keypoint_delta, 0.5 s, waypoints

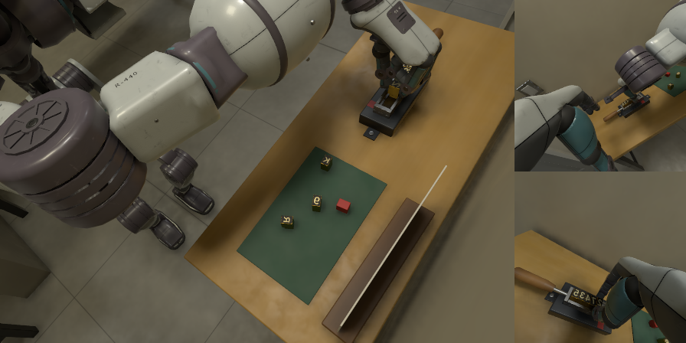R 163 512 424, -1 100 -1, 71 0 -70, 5, tips 22 40 153, 25 74 155, 9 56 79. L 119 329 640, 0 100 0, -77 0 63, 119, tips 21 14 152, 30 -128 154, 6 -130 154. Camera 582, -16 87 46, 98 18 0

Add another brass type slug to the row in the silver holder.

R500502501503500496496500503t501503499i500496499m500500500 L500500500t500500500i500499500
